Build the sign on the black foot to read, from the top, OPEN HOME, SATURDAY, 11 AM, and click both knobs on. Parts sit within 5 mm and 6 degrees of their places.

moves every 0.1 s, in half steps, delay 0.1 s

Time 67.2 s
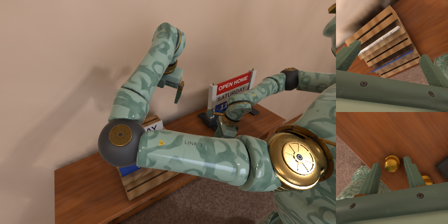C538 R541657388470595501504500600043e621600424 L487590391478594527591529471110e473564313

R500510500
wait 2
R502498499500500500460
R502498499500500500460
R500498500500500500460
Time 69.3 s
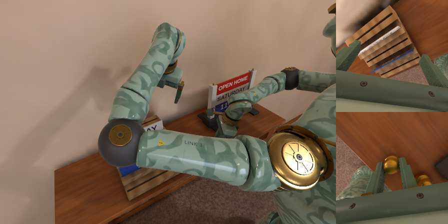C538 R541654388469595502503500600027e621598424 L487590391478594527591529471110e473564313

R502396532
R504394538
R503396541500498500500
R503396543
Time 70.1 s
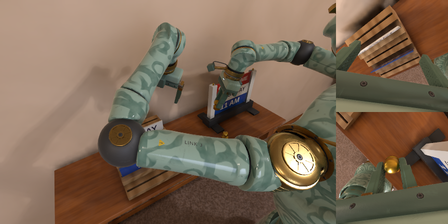C538 R542612404470595501503500600027e626573428 L487590391478594527591529471110e473564313

R503412567
R505422573
R505452581
R505486581
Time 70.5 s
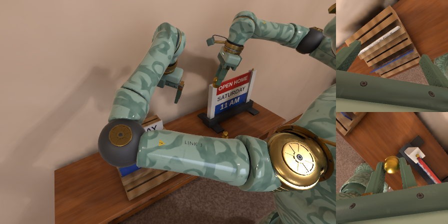C538 R543594418470595501503500600027e629561427 L487590391478594527591529472110e473564313

R504520553
R501536520
R501526502
R499510498
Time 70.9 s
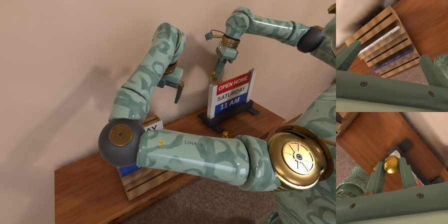C538 R543596430470595501503500600027e630562428 L487590391478594527591529471110e473564313

hold
hold
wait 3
R499496498
hold
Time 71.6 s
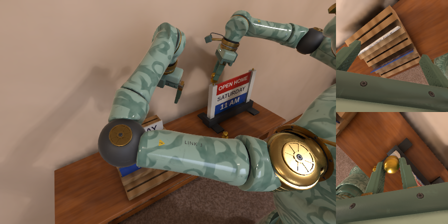C538 R543597430470595501503500600027e630563428 L487590391478594527591529471110e473564313

hold
hold
R502504499
R500510500
R500514500
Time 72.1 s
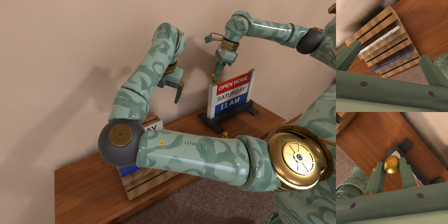C538 R543598430470595501503500600027e630563428 L487590391478594527591529471110e473564313

R500514500
R502514499
R502514499
R500516500
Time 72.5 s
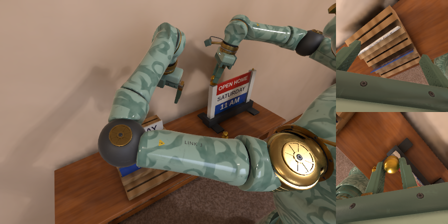C538 R543601430470595501503500600027e630565429 L487590391478594527591529471110e473564313

R498518499
R499520498
R498526501
R498526501
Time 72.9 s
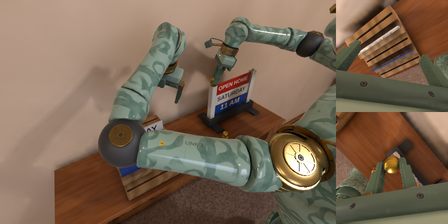C538 R543602430468595502503499600027e631566429 L487590391478594527591529471110e473564313

hold
hold
hold
R500514500499498498500
R502502499500498500517
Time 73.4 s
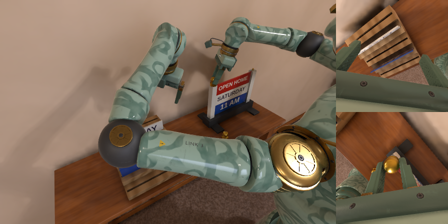C538 R543602430468595502503499600027e631567429 L487590391478594527591529472110e473564313

R501500498
hold
hold
R501492498
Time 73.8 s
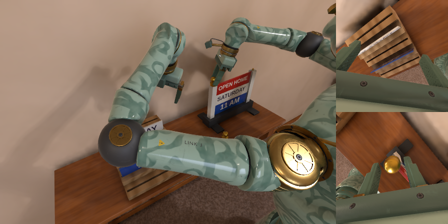C538 R543602430468595502502499600044e631567430 L487590391478594527591529472110e473564313

R502472499
R504450493
R515442463500504500500
R529450430500510500500
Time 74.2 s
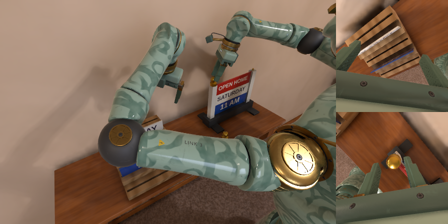C538 R543596428468595502503499600044e631563429 L487590391478594527591529471110e473564313

R537490414499516498500e518496506
R538538416499518498500e514526513
R530578432498518499500e508550516
R522600451497516497500e502560514
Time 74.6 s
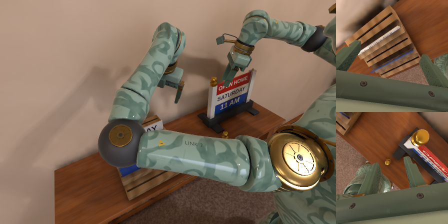C538 R550597412468595506514498599044e634562430 L487590391478594527591529471110e473564313

R517610464497514497500
R513612472499512498500
R511614478500508500500
R509616481499508498500
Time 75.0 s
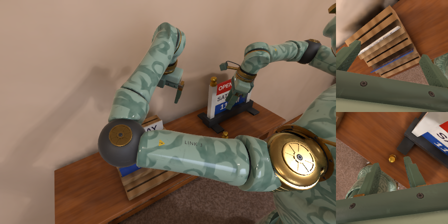C538 R554619405470595508523499597044e635575432 L487590391478594527591529471110e473564313

R508610483498508499500
R507602486500506500500
R504582493500504500500
R503558495
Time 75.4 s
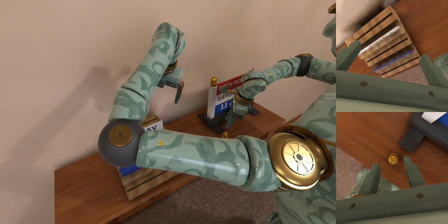C538 R555642401471595509528500596044e635589432 L487590391478594527591529471110e473564313

R501530498
hold
R500500500
hold
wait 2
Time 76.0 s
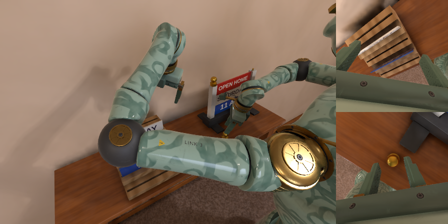C538 R555648401471595509528500596044e635594431 L487590391478594527591529471110e473564313

R500520500
R500542500
R500552500
R500546500
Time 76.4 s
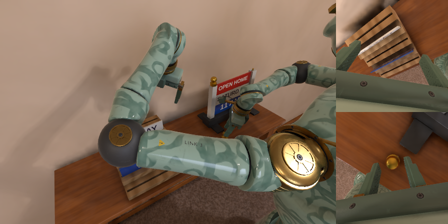C538 R555654401471595509528500596044e635597431 L487590391478594527591529471110e473564313

R500528500
R502512499
hold
hold
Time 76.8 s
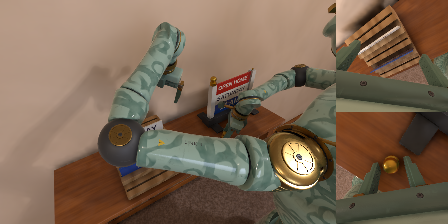C538 R555659401471595509528500596044e635601430 L487590391478594527591529471110e473564313

R499500498500500500460
R499500498500500500460
R500498500500500500470
hold
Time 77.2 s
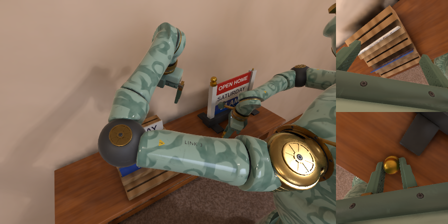C538 R555659401471595509528500596027e635601430 L487590391478594527591529471110e473564313

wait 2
R502476499
R505452503500502500500
R515428517500508500500e516464512
R525416531500514500500
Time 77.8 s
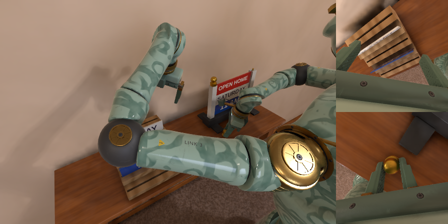C538 R555654402471595509529500596027e636598431 L487590391478594527591529471110e473564313

R535410545500518500500
R539414552500520500500
R542418555500522500500
R545420559499522498500
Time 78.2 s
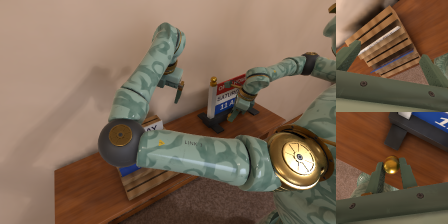C538 R561637410472595512540500592027e643588434 L487590391478594527591529471110e473564313

R545420560499522498500
R545422560500524500500
R547422560500524500500
R547422562500524500500
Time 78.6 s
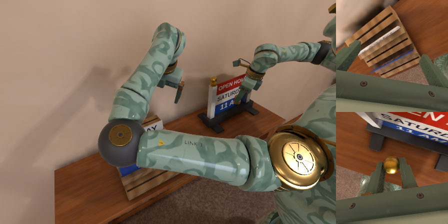C538 R571620423475595516555500584027e653578436 L487590391478594527591529471110e473564313

R545424560500524500500
R545426560500524500500
R547426562502524499500
R550428565502526499500
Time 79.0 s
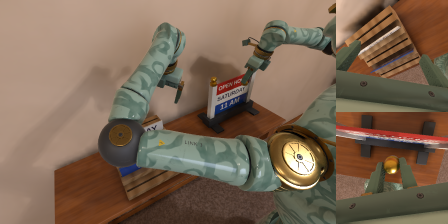C538 R580605437478595520569501573027e663568435 L487590391478594527591529471110e473564313

R553434569500528500500
R554448571499528498500
R554478571501528498500
R548510564502526499500
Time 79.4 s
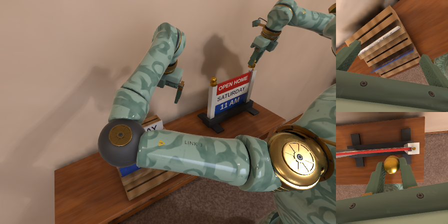C538 R591591451483596524582500558027e670560433 L487590391478594527591529471110e473564313

R531532539500516500500
R512538513
R500526500
R499510498502500499500
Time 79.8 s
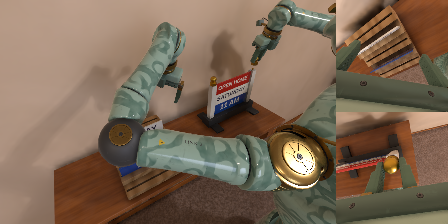C538 R598596460486596526588500547027e674563433 L487590391478594527591529471110e473564313

hold
hold
R499502498
R498508499
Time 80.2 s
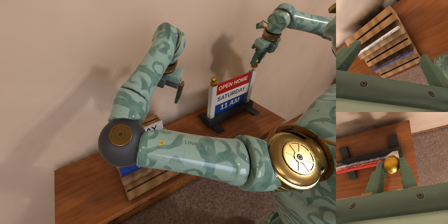C538 R598597460486595527588499547027e675564433 L487590391478594527591529471110e473564313

R498512499
R499512498
R499514498
R499514498
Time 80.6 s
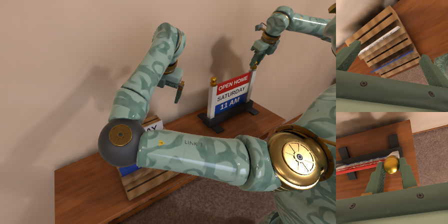C538 R597600460486595527588499548027e675565433 L487590391478594527591529471110e473564313

R500514500
R500516500
R500520500
R501526502
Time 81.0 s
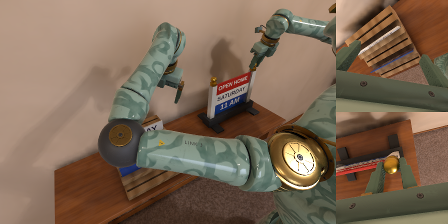C538 R597602460486595527588500547027e675567434 L487590391478594527591529471110e473564313

R501528504
hold
hold
R500512500498500499500
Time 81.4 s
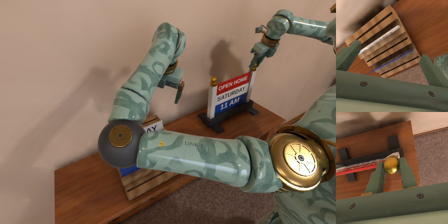C538 R597602460485595529588499548027e675567434 L487590390478594527591529471110e473564313

R499500498500500500517
R499496498
hold
hold
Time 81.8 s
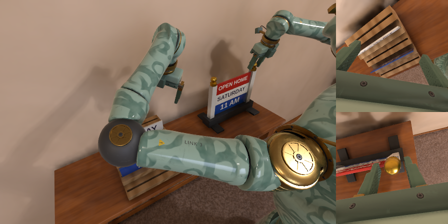C538 R597602460485595529588499548044e675567434 L487590391478594527591529471110e473564313

R502494499
R502474499
R504450493
R513436463501500502500
